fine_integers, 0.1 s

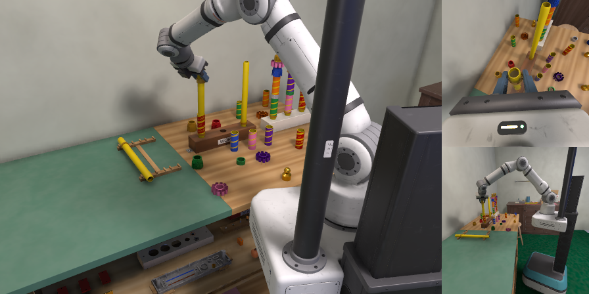R 669 287 1062, 55 -46 -70, -64 -77 0, 31. Base. Camera -639 410 1547, 85 -13 -50, -14 -99 1
66945,28735,106234,25141,-9183,10558,3057,0,0,0

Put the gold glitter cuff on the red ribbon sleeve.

66964,28730,101462,25151,-9177,10562,2478,-1,0,0
